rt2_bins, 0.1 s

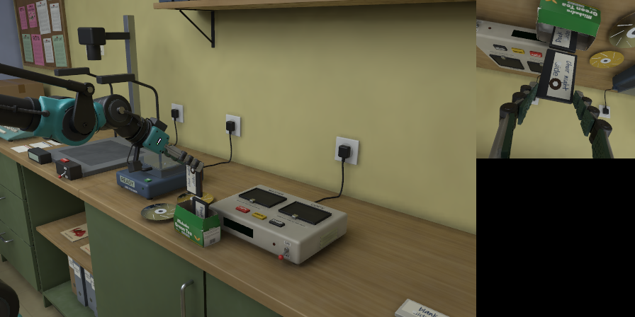R 570 350 220, 60 52 -61, -65 76 0, 63. Camera 674 -673 555, 2 95 -30, 100 -2 0

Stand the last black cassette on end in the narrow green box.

0 128 128 126 128 128 128 128
